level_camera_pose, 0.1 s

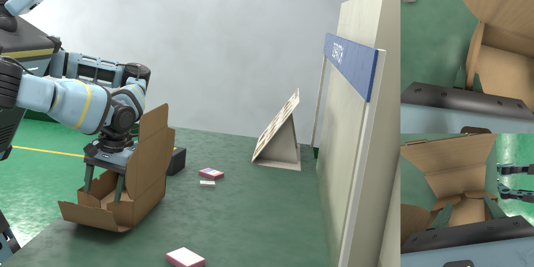R -208 464 1168, -13 99 4, -97 -14 21, 72. L -134 516 1394, 47 88 -11, -27 2 -96, 9. Base. Camera 552, 2 24 97, 100 -9 0
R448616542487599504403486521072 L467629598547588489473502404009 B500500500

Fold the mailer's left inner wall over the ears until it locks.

R447620542492600502403491521074 L467629599548587488473501404000
